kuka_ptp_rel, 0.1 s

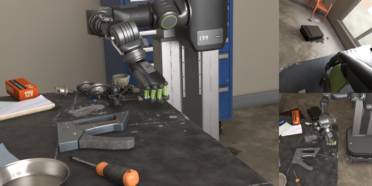R joints 149 90 31 95 -77 -65 -28, 464 -351 7, -12 -7 -99, 85 50 -14, 4, tips 18 35 97, 22 61 96, 7 50 68, -12 46 61, -26 44 56. Torso joints 573. Camera 1653 -757 429, -91 28 -30, 31 95 -5

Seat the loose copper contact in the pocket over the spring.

PTP_REL {A1 -1.07, A2 -1.83, A3 -0.32, A4 -1.69, A5 3.62, A6 -0.14, A7 -5.33}
GRIP(2.0)
